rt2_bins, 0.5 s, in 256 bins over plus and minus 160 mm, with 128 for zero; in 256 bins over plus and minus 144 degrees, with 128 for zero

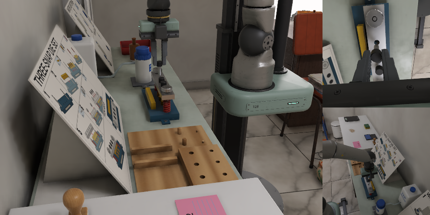R 145 -354 110, 1 0 -100, -1 100 0, 17. Camera 1103 -512 421, -89 15 -43, 17 98 -1

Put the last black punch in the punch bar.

0 127 129 122 128 128 128 255
